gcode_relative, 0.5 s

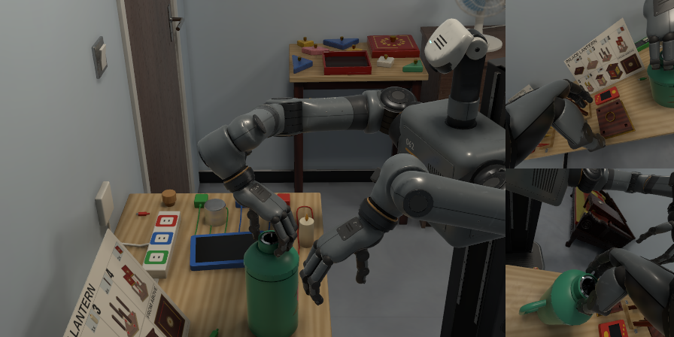R 523 66 1017, 0 0 -100, -66 75 0, 51, tips 17 12 124, 27 82 125, 6 78 125, -15 79 121. L 488 310 1088, -1 1 -100, -100 8 1, 70, tips 17 -4 123, 28 -90 125, 6 -90 125, -16 -90 121. Camera 862 1085 1818, -25 -83 -51, -95 31 -4

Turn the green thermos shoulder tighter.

T1 G91 G1 X0.4 Y0.3 Z-7.4 A0.0 B0.0 C-2.0 S47.0
T1 M100 (thumb) 0.0 -4.2 0.0
T1 M100 (index) -1.7 -9.1 0.0
T1 M100 (middle) 0.0 -0.4 0.1
T1 M100 (ring) 0.7 -8.9 0.0
T2 G91 G1 X0.0 Y0.0 Z0.0 A0.0 B0.0 C0.0 S70.3
